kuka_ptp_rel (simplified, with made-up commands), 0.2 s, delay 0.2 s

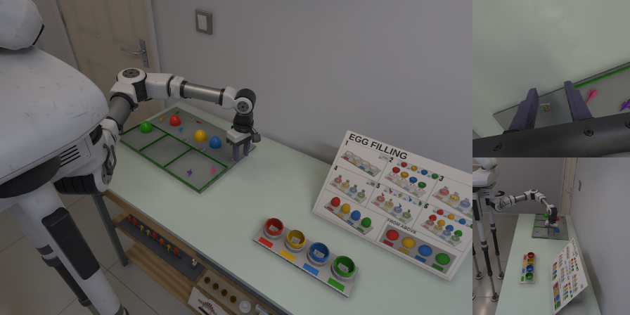R joints -37 97 92 104 83 86 36, 721 -132 93, -1 0 -100, -98 22 0, 39. Torso joints 632. Base. Camera 43 -550 761, 64 41 -65, 58 -82 5

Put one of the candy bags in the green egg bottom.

PTP_REL {A1 -1.31, A2 -0.19, A3 0.06, A4 -2.30, A5 0.13, A6 0.05, A7 4.88}
